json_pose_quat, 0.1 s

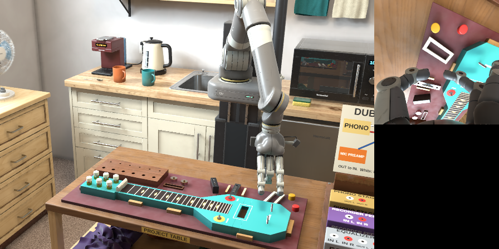R 558 251 89, 5 1 -100, 96 28 5, 29, tips 0 -27 158, 30 124 157, 0 25 160, -30 123 159. Base. Camera 1970 448 809, -88 -31 -35, -34 94 2
{"arm": {"position": [0.558, 0.251, 0.089], "rotation": [0.017, 0.598, 0.801, 0.019], "gripper": 0.029, "thumb": [0.000, -0.027, 0.158], "index": [0.030, 0.124, 0.157], "middle": [0.000, 0.025, 0.160], "ring": [-0.030, 0.123, 0.159]}, "base": [0.000, 0.000, 0.000]}

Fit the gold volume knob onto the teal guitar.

{"arm": {"position": [0.538, 0.305, 0.086], "rotation": [0.017, 0.563, 0.826, 0.020], "index": [0.030, 0.125, 0.157], "ring": [-0.030, 0.125, 0.156]}}
